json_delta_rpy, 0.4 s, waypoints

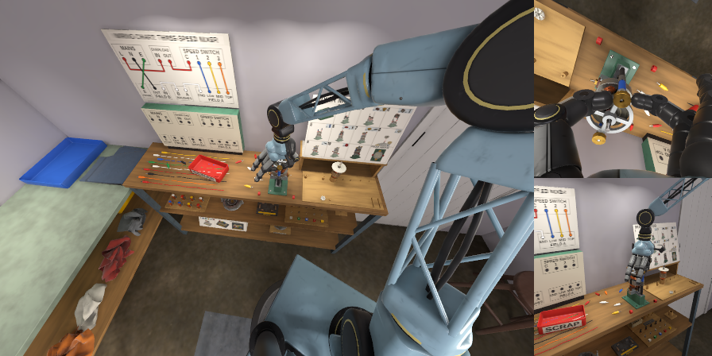R 463 458 186, -1 0 -100, -74 67 0, 24, tips 0 -26 158, 30 109 168, 0 21 160, -30 111 168. Camera 14 242 805, 50 31 -81, 53 -85 0

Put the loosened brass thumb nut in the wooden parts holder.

{"arm": {"position": {"x": 1.0, "y": -0.3, "z": 0.7}, "rotation": {"roll": -0.1, "pitch": 0.0, "yaw": -43.7}, "grip": 0.20, "thumb": {"thumb_x": 0.0, "thumb_y": -3.7, "thumb_z": -0.1}, "index": {"index_x": 0.0, "index_y": 9.1, "index_z": -6.2}, "middle": {"middle_x": 0.0, "middle_y": 4.0, "middle_z": 0.0}, "ring": {"ring_x": 0.0, "ring_y": 7.9, "ring_z": -5.9}}}
